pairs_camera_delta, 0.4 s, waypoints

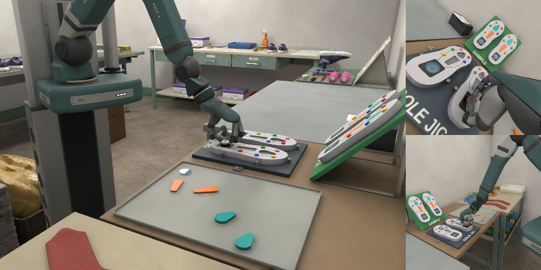R 66 25 969, 0 94 34, 92 14 -38, 9, tips 17 29 107, 18 63 108, 7 43 68. Camera 388, 0 -94 -34

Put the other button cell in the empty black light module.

position x=+0 y=+5 z=+3 rotation rx=+0.0 ry=-0.5 rz=-0.2 grip=-9 thumb thumb_x=+0 thumb_y=+2 thumb_z=-1 index index_x=+1 index_y=-4 index_z=-2 middle middle_x=+0 middle_y=+0 middle_z=+0
